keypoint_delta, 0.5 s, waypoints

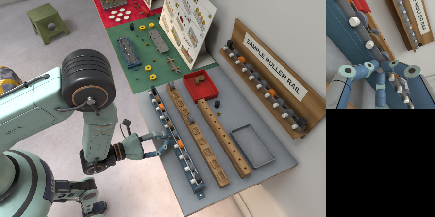R -32 715 382, 92 16 37, 40 -49 -77, 8, tips 0 -12 147, 9 5 145, -12 7 147. Base. Camera 778, -4 81 58, 100 5 0

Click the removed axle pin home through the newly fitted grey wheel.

R501500500503496494496504507t500508496i494497497m510492494 B500500500
